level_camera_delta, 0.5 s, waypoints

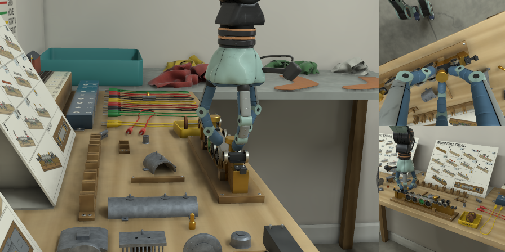R 76 222 856, 0 100 0, -70 0 -71, 30, tips 0 -24 147, 20 12 147, -20 11 147. Base. Camera 304, 1 23 97, 100 -3 0

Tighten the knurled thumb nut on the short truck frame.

R500500500500373500501t500501500i500500500m500500500
